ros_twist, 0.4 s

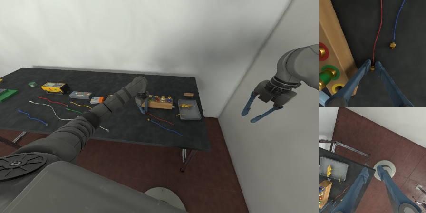R 520 -281 245, 0 0 -100, -72 -70 0, 28. L 583 299 17, 1 0 -100, -97 23 -1, 12. Camera 97 24 628, 66 21 -72, 30 -95 0

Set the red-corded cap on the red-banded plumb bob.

right_twist: {linear: {x: 0.000, y: 0.000, z: 0.000}, angular: {x: 0.00, y: 0.00, z: 0.00}}
right_gripper: {position: 0.028}
left_twist: {linear: {x: 0.016, y: -0.015, z: 0.084}, angular: {x: 0.28, y: -0.39, z: -1.25}}
left_gripper: {position: 0.000}
